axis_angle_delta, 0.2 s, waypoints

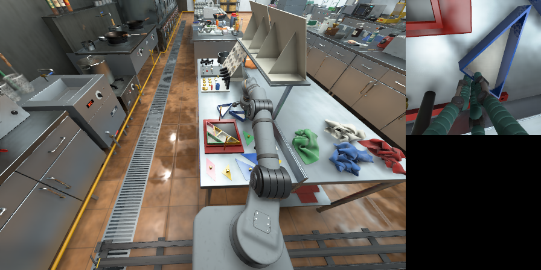R 768 -183 852, 20 -24 -95, 77 64 0, 9. Base. Camera 19 166 1511, 66 -2 -75, -3 -100 0

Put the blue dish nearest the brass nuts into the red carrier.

position: -1.1 0.7 3.0; rotation: -0.40 -0.85 0.35 0.2; gripper: 0.0
base: 0.0 0.0 0.0
